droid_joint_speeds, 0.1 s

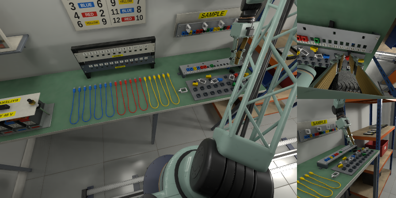R joints 37 54 79 -15 68 -29, 630 -554 945, -41 1 -91, 0 -100 -1, 25. Torso joints 163. Base. Camera 48 195 1579, 53 -12 -84, -22 -98 0

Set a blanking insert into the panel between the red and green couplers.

[-0.01, 0.07, 0.09, -0.19, -0.12, -0.16, 0.86, 0.000, 0.000, 0.000, 0.00]
